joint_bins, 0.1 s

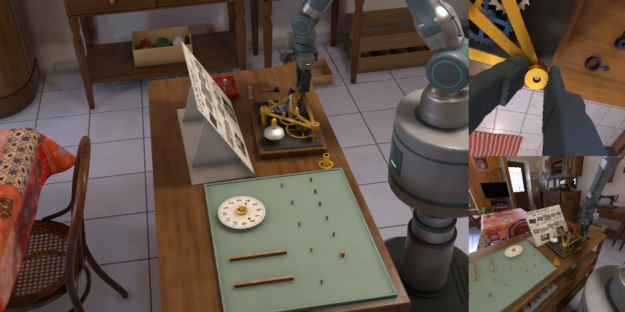R joints 30 30 119 -9 28 148, 442 -259 98, 2 -10 -99, 18 -98 10, 23. Torso joints 165. Base. Camera 554 1607 1242, 5 -79 -61, -100 -3 -5

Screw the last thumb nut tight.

128 128 128 128 128 128 107 128 128 128 128
